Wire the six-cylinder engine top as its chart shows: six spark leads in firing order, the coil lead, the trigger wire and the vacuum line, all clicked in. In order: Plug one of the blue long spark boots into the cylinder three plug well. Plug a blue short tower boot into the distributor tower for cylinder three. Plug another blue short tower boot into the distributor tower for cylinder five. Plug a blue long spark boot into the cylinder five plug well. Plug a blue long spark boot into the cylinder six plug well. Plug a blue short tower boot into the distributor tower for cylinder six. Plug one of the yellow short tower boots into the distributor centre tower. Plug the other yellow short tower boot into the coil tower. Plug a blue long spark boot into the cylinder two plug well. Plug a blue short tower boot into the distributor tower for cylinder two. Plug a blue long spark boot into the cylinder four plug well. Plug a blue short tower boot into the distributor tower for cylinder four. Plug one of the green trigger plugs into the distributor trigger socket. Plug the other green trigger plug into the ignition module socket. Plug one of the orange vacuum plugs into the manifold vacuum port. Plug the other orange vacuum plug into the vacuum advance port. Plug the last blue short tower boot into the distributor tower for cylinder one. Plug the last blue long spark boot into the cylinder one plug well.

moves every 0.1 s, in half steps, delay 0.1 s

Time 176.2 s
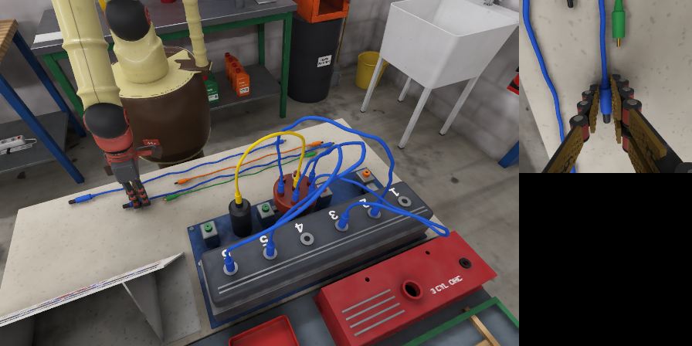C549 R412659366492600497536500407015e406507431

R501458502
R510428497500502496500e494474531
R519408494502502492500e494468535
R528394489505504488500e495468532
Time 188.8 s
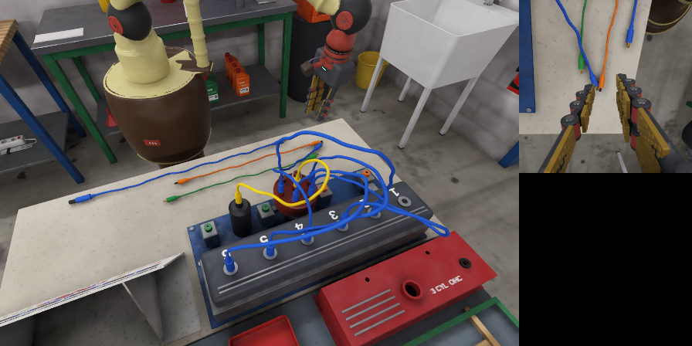C549 R542624415489598514444482581030e463513450

R517582502499476498500
R504566503
R496536502
hold
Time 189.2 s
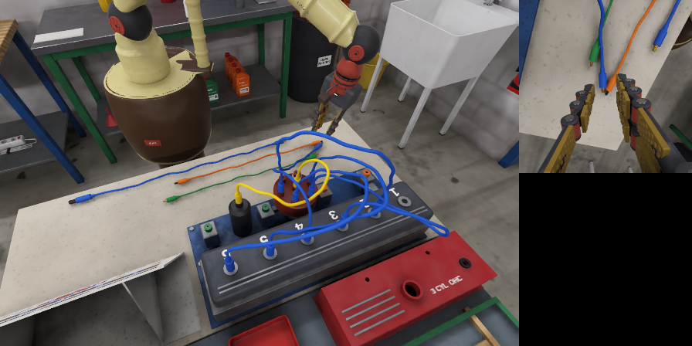C549 R548641415486598512429482567030e472524447

hold
R499496503
R499498503500500500490
R497504504
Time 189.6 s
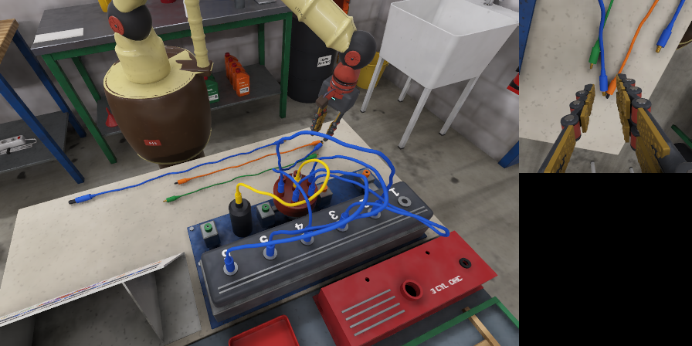C549 R547643415487598512429482568030e472525447

R495512503
R493524504500502500500
R494530506
R494536506
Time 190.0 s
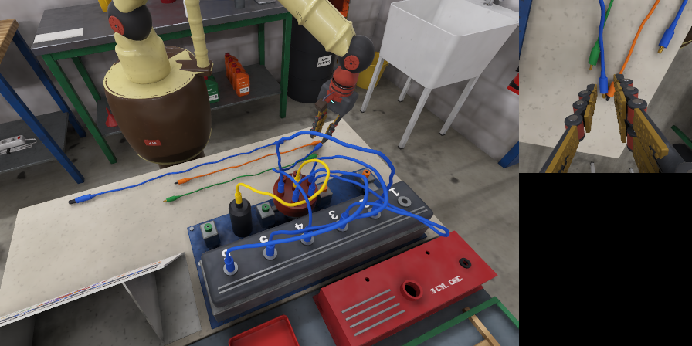C549 R547646415487598512429482568023e472526447

R492538507
R494534506499502498500
R494528506
R494520506
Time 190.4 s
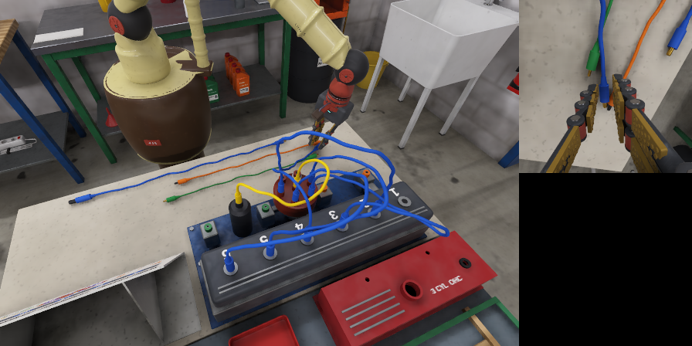C549 R546655416487598512430482569020e474530446

R494516506
Re504532500
hold
R497508504
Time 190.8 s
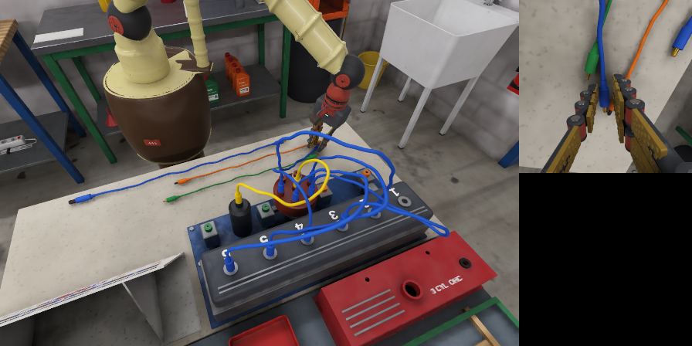C549 R546657417488598512430483569020e474532446

hold
hold
R496506505496500497500
R496502505494500494500
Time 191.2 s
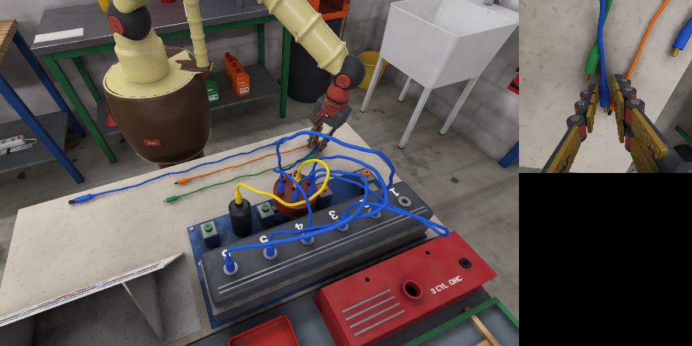C549 R546657417488598513430482569020e474532446

R496500505492500493500
R496498505491500491500
R495496503491500491500
R496496502491500491500
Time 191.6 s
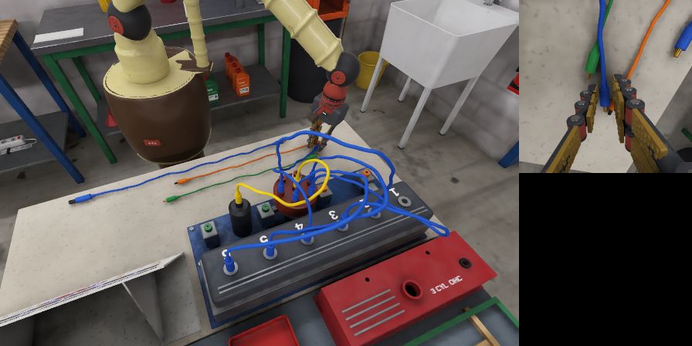C549 R546657417492599508429489569020e471529448

R498496501491500491500
R498498501491500491500
R499502498
R504506495496500497500
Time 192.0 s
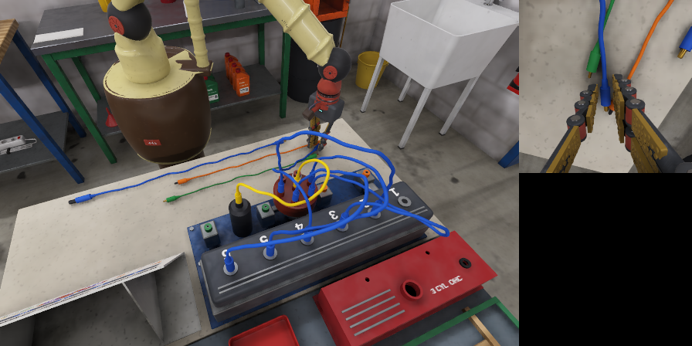C549 R546657417499600502428498570020e468526451

R505512493
R503518496
R501520502497502499500
hold
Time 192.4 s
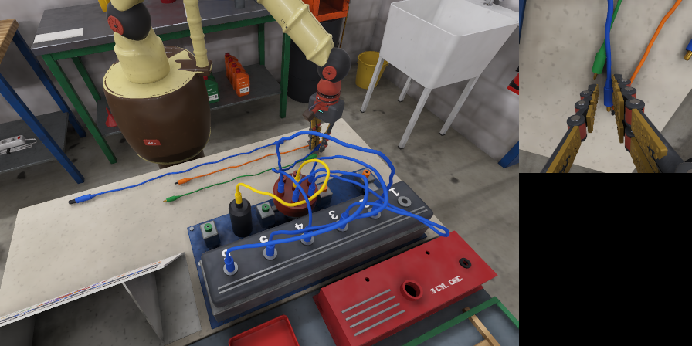C549 R546657415500600501428499570019e468527450

R498516508
hold
hold
hold
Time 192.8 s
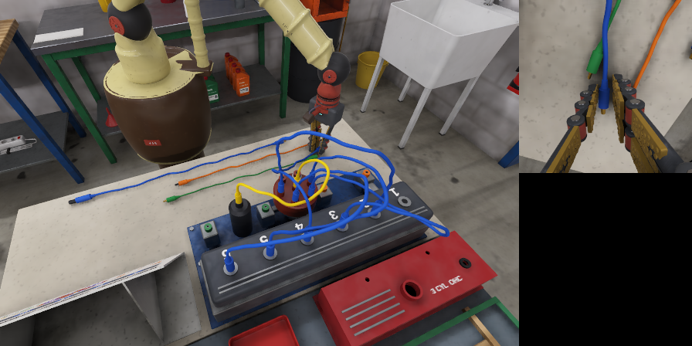C549 R547660416500600501429499570020e469528451

hold
R496494497
hold
hold
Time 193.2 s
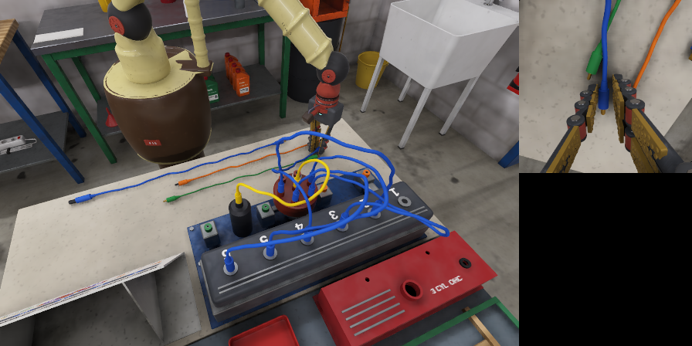C549 R546660416500600500429500570020e469527451

hold
R497496504500500500480
hold
hold
hold
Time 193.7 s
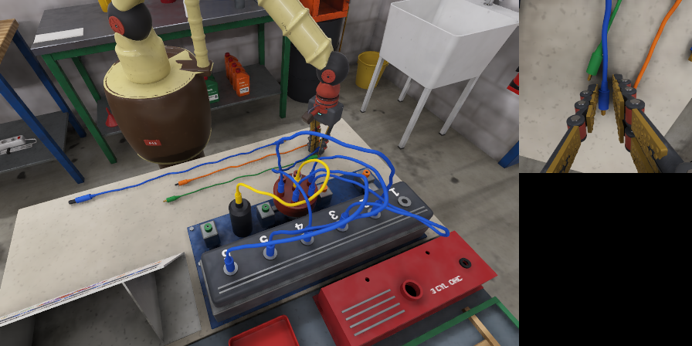C549 R546660416500600500429500570020e468527451

hold
hold
hold
hold
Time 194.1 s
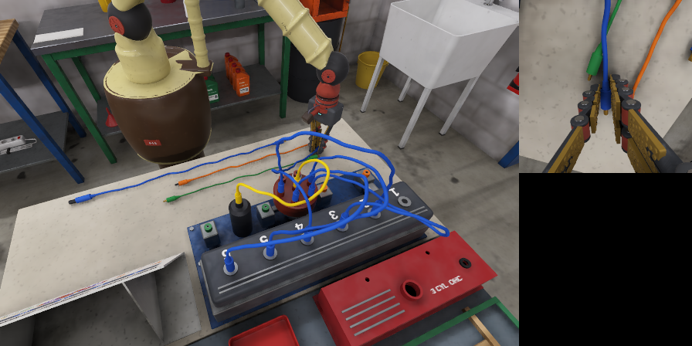C549 R546660416500600500429500570013e468527451

R498488501
R498466501498498501500
R496440500492494507500
R491424496484486516500
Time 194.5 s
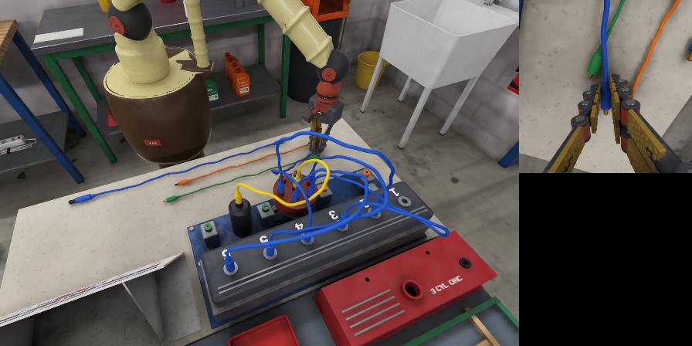C549 R546657415500600500428500570013e468526451

R486422487474480523500
R478432476467476527500
R469444464464474526500
R462452459461474525500
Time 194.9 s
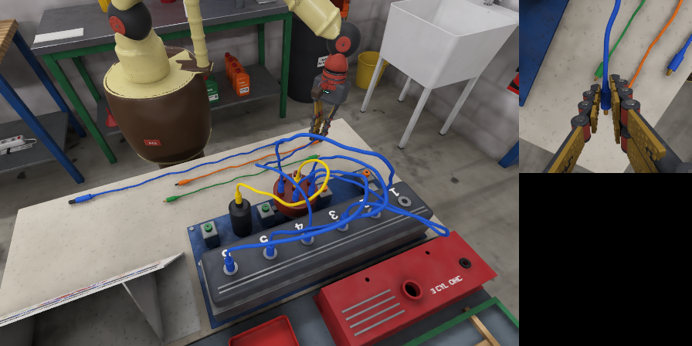C549 R544642412487598483420500560013e467520456

R460454456460474522500
R457458455459474520500
R455462454458474518500
R456462453457474517500
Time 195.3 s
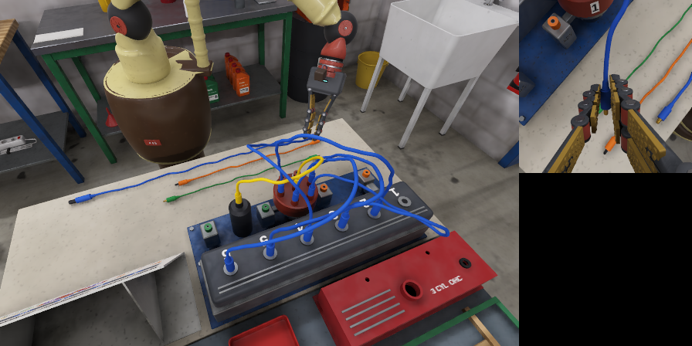C549 R536633403478586454410500543013e465516461

R455462451456474515500
R455460451456474515500
R455462454454474511500
R455462454455474509500
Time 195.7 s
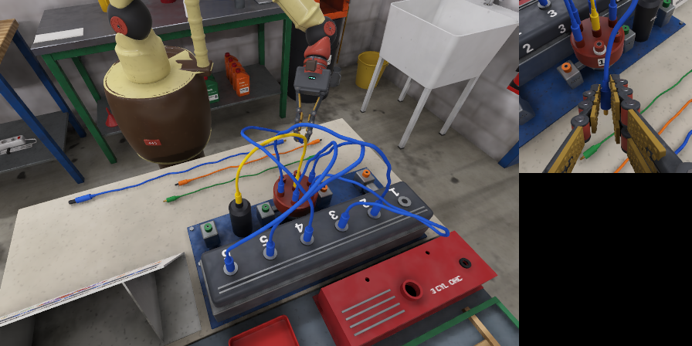C549 R527626392481566427403500525013e460514465

R454462452455472506500
R455462450454472504500
R455466451454474502500
R455470451454476500500
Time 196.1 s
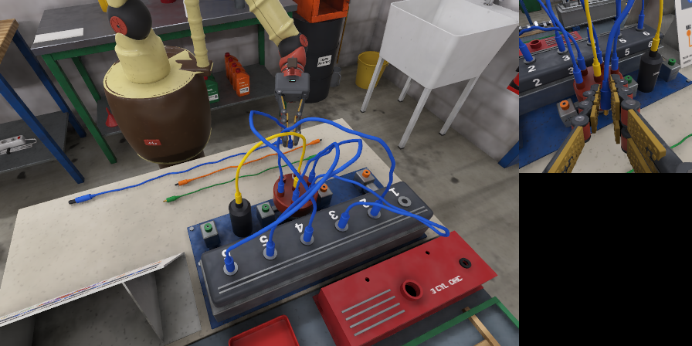C549 R519619383493543410400500507013e451514467

R463482452458476498500
R471502450461478496500
R480520454469480497500
R493536465478486498500
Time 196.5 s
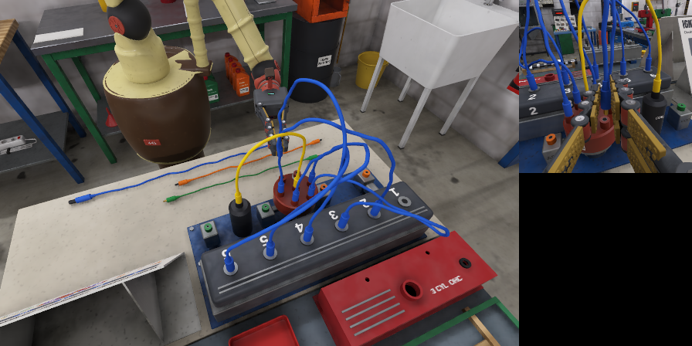C549 R510615371512511401401500488013e447521462

R499534478487492498500
R500518491
hold
R496496505
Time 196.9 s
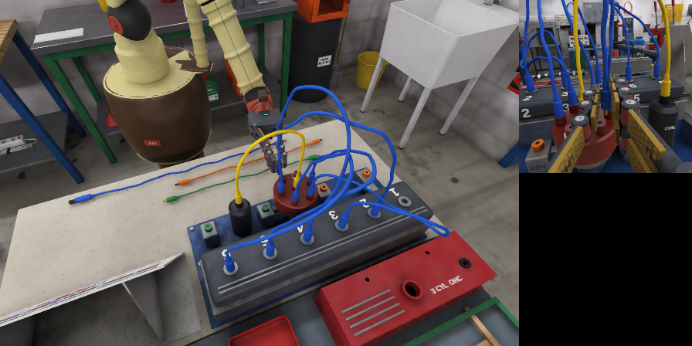C549 R510622365519500402402500481013e450530456

hold
hold
hold
R503498501
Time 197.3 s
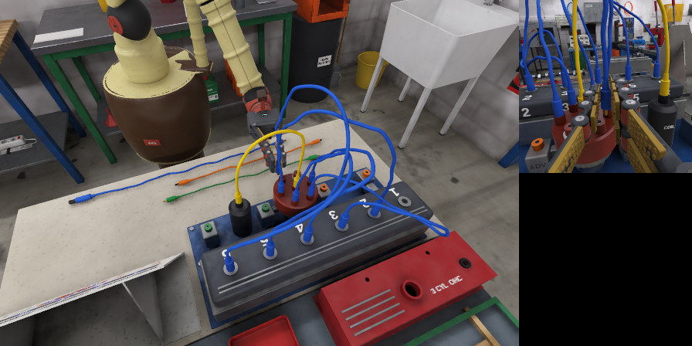C549 R509622365519500402402500481013e450530457

hold
Re501512502
hold
hold
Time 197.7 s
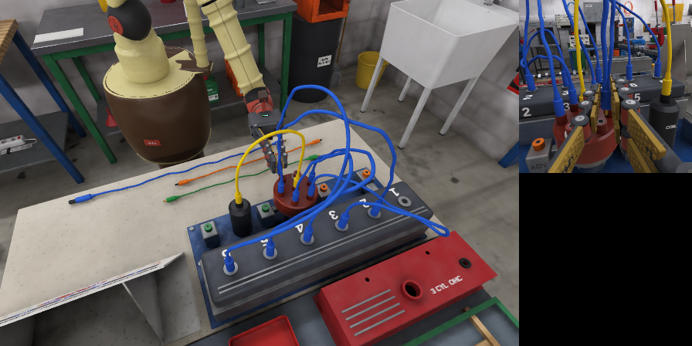C549 R510622365519500402402500481013e450531457

R498496501
R504498503
R510500506
R511502508
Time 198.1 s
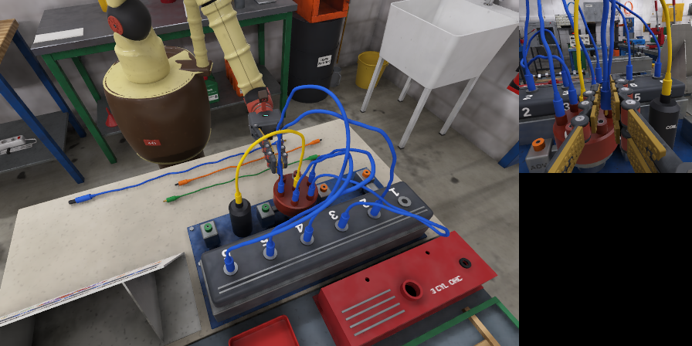C549 R510623365519500402402500481013e450531457

R505504504
R499506503
R498508501
R499506503
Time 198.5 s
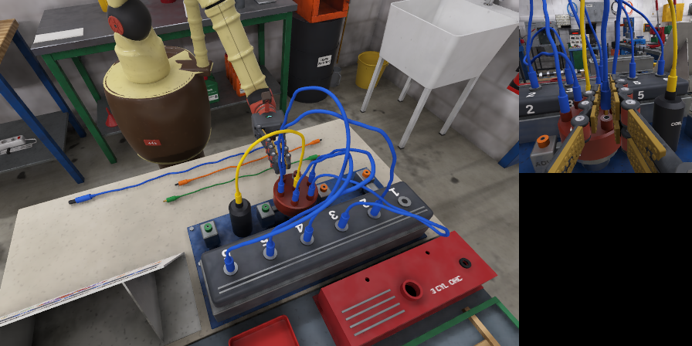C549 R512624366519500402402500481013e452533457

R499506503
hold
R496502502
hold
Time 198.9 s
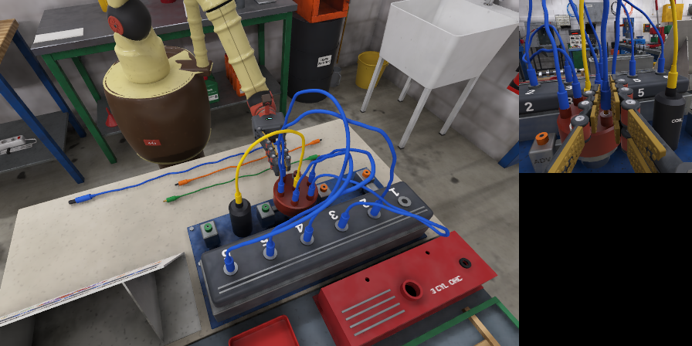C549 R512626366519500402402500481013e453534456

hold
hold
R499504503
R499512503
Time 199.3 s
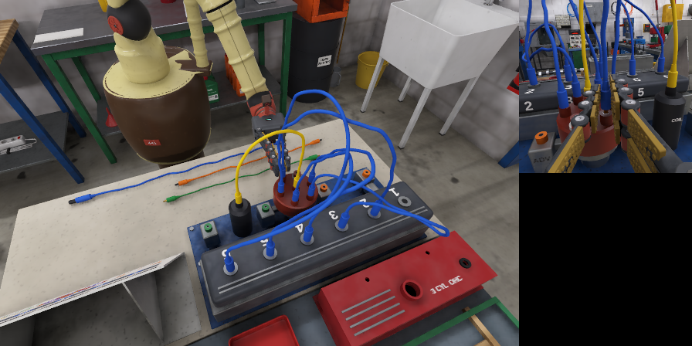C549 R512626366519500402402500481013e453534456

R499518503
R499518503
R499518503
R499510503
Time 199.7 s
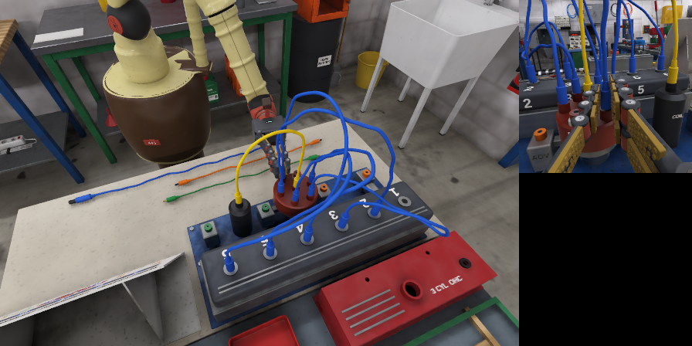C549 R512628366518499402402500482013e454537455

R499500503
R497492504
R497490504
hold
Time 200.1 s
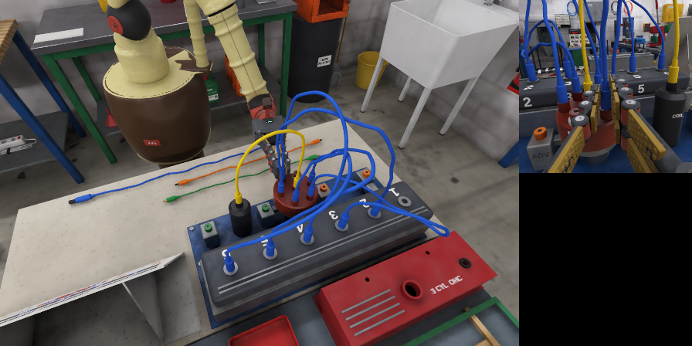C549 R512628365519500402402499481013e454536456

hold
R497490504499500498514
R497490504499500498513
hold
hold
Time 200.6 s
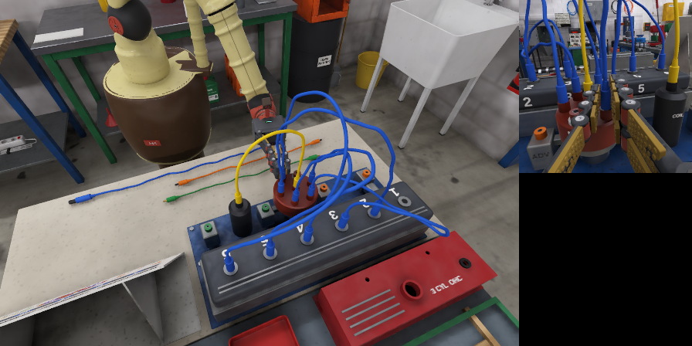C549 R512628365519501402402500481013e453535456

hold
hold
R496494514
R491488539503500501500e494490522
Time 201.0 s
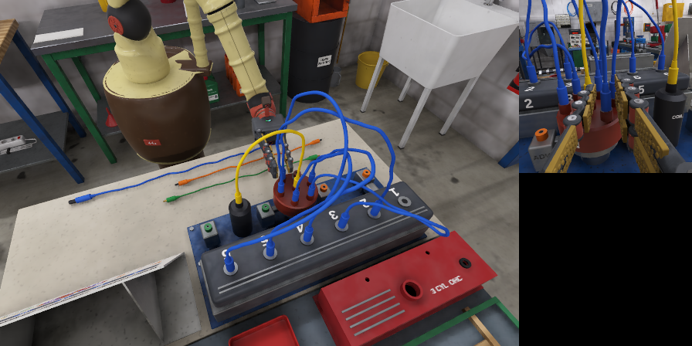C549 R512628366519500402402500481026e453535456

R489468556510508501500
R490440562524522503500
R504436557538534502500
R518456550548542501500
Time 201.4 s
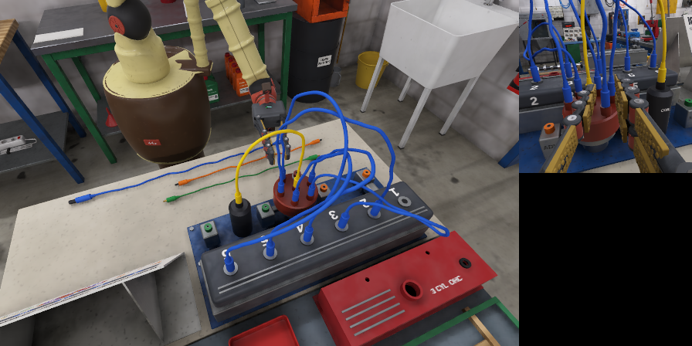C549 R510622375512508401401500488026e450526463

R530484543554546498500
R537498539553548494500
R539506538553548489500
R539508538551546486500
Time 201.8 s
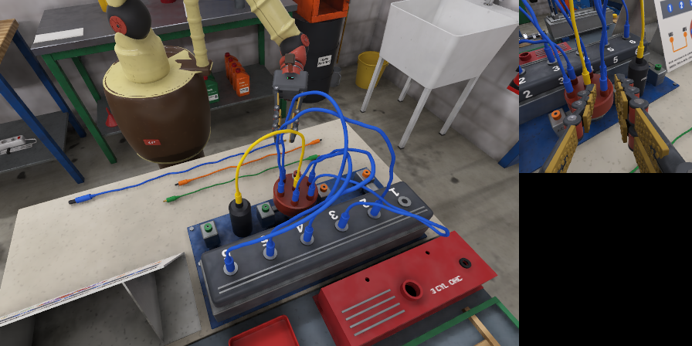C549 R516617384482542411402501520026e454515467

R536510537549546481500
R533510536548548476500
R535510536546548471500
R534510534544546467500
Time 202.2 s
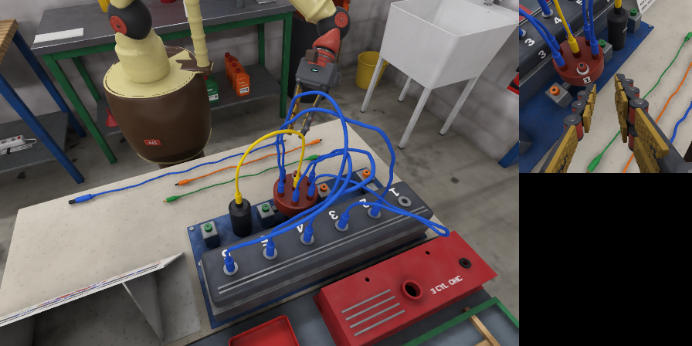C549 R524619392464572441415500552026e462514461

R532514535540546465500
R532512533536546462500
R531518536534548459500
R531522536530548454500
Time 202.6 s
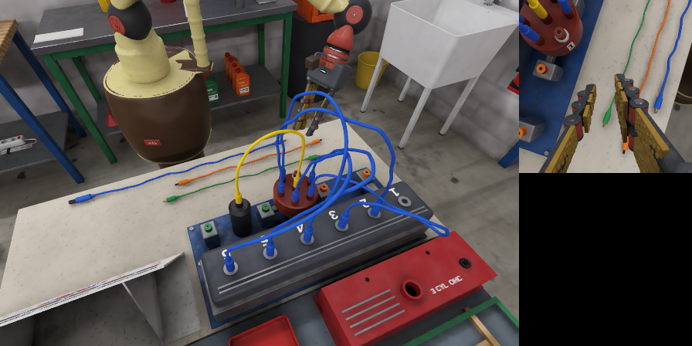C549 R531623399471592476437500578026e463514454

R526542531525542457500
R521568525518534465500
R512582518512524475500
R507574508
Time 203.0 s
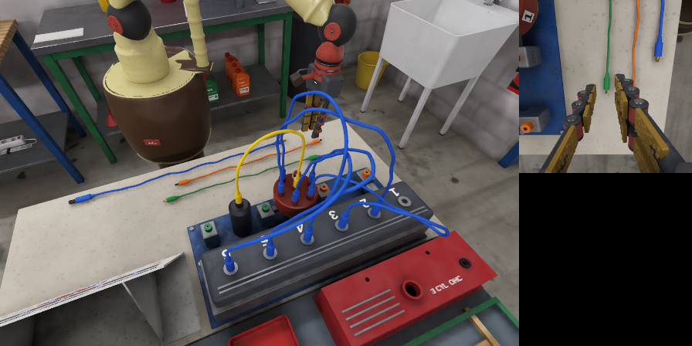C549 R537632405495600498464500593026e458514450

R501548502
R497522504
hold
hold
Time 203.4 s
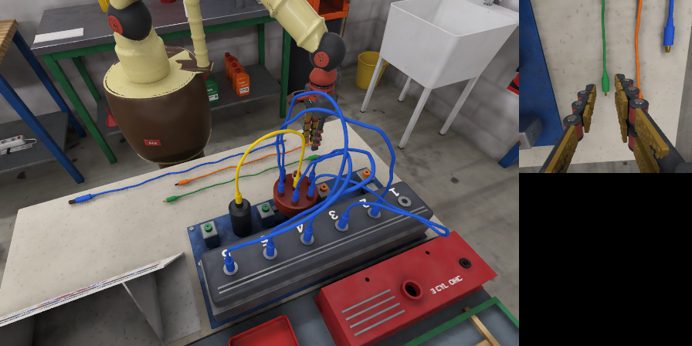C549 R539644406500600500468499595026e460518449

hold
hold
R500506500500500500493
R500516500
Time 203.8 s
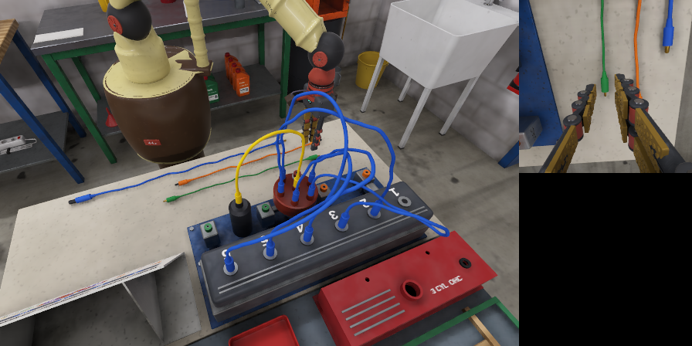C549 R538644406500600500468500595026e459518449

R498528501
R498534501
R499538503
R501536502
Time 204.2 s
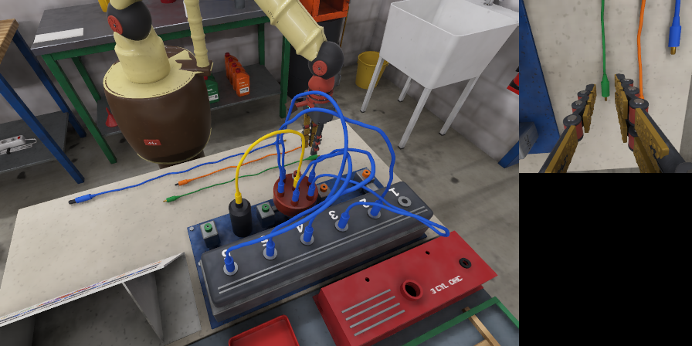C549 R538650406500600501468499595026e462521448

R499534503
R498528501499502498500
R496520502
R496514502
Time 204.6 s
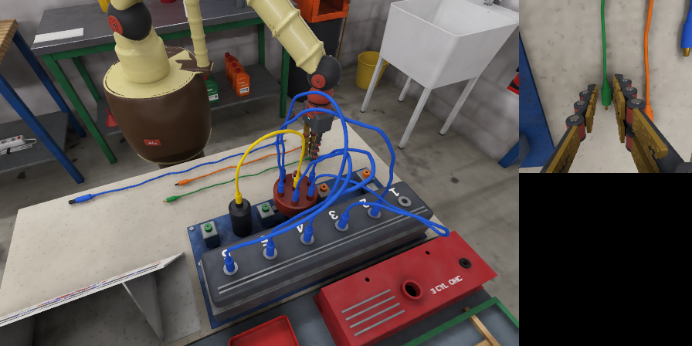C549 R539658406500600500469500595019e464525446

hold
hold
R499500503500500500481
hold
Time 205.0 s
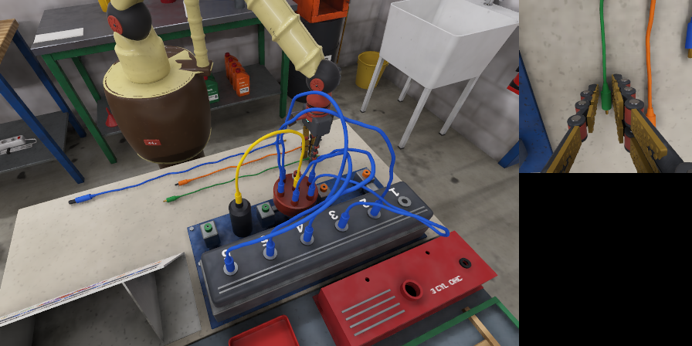C549 R539660406500600500469500595019e464526446

hold
hold
hold
Re496518500
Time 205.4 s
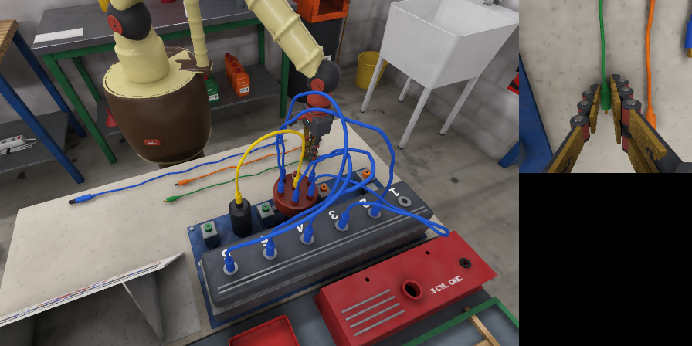C549 R539660406500600501469499595013e465527446

hold
R496498502
R496494502
R496472500498496501500
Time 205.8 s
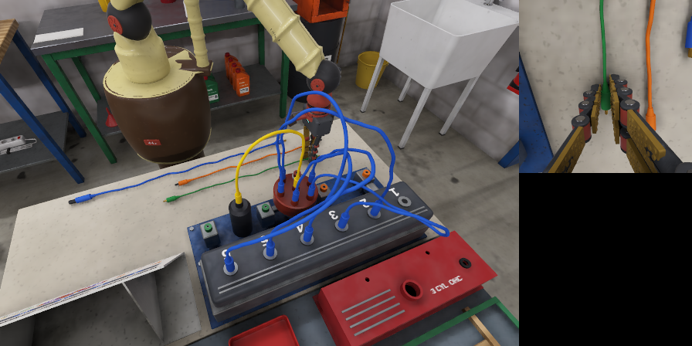C549 R539660406500600500469500595012e464527446

R496446500497492506500
R494424497493482517500
R487418493487472527500
R476420490482466535500
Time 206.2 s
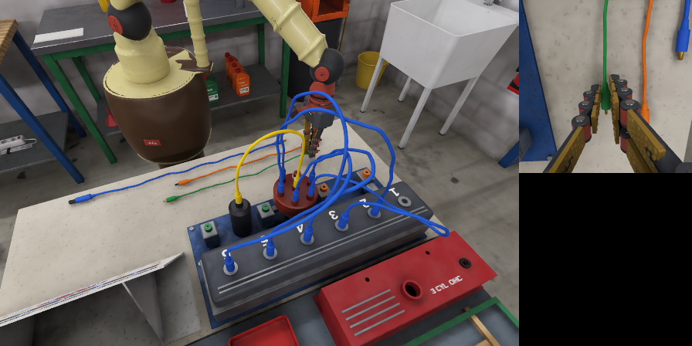C549 R538651405495600498463500593012e463523448

R465426490481464536500
R454430491477462533500
R450430491474462532500
R445432491471464531500
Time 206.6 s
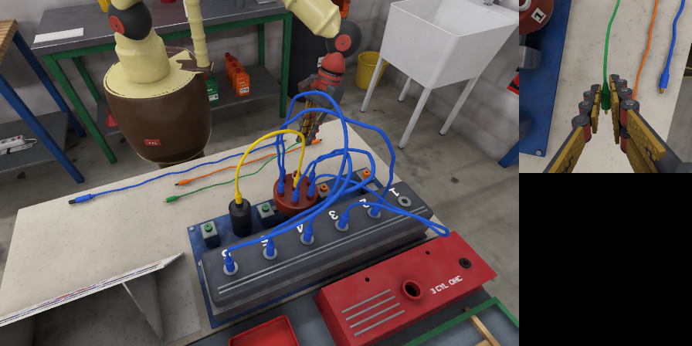C549 R532636403475595481440500580012e464518453

R444436489471464530500
R446444484469462526500
R446450477466462525500
R449460469465464524500
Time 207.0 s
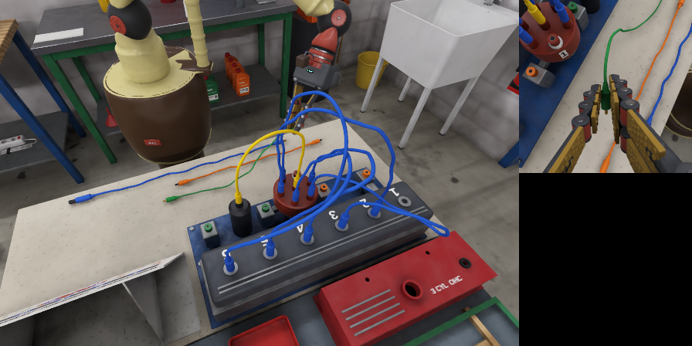C549 R521624400466582454420501560011e459511461

R451470460463464520500
R455480451462462518500
R459488445460462515500
R460496435460464510500
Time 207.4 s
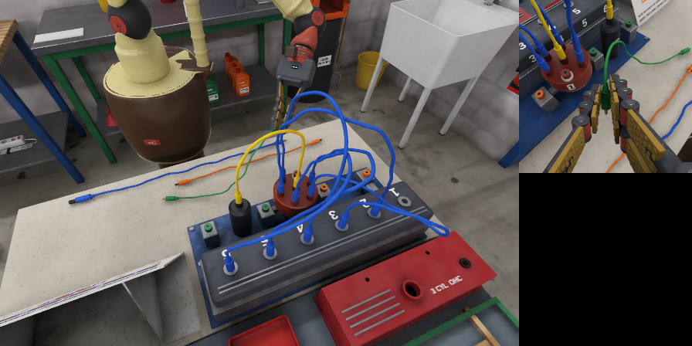C549 R511618391472563427407500536011e452508466

R463506427459462508500
R466514421458462507500
R467520418459462504500
R470522416461462499500
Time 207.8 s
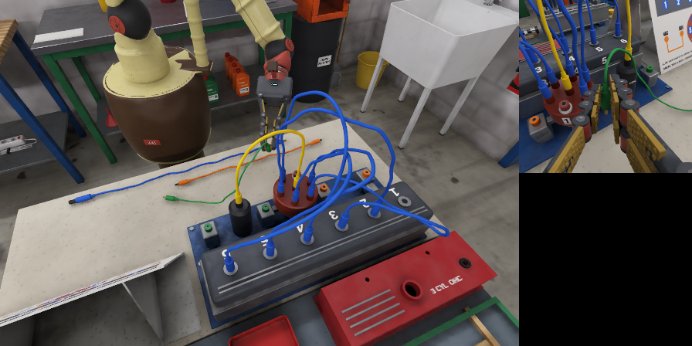C549 R504619376490538408401500510012e446512464

R472528419462462498500
R478536426464466497500
R485546435468470495500
R494550451477476495500e520578432
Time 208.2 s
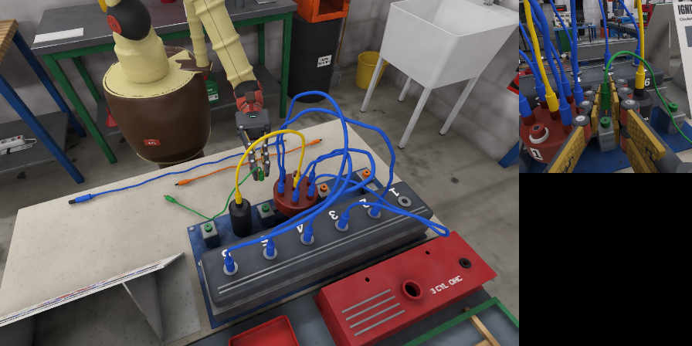C549 R499624360512515402401500487012e444525454

R499546469486484496500
R501526486492492498500
hold
hold
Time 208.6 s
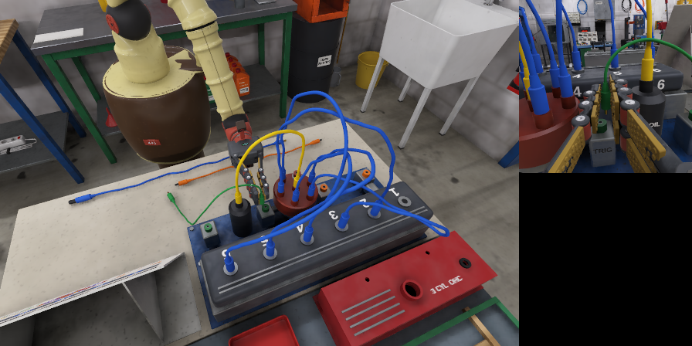C549 R499635350527500404404500473012e447538444

hold
R498498501
hold
R501498502500498500500
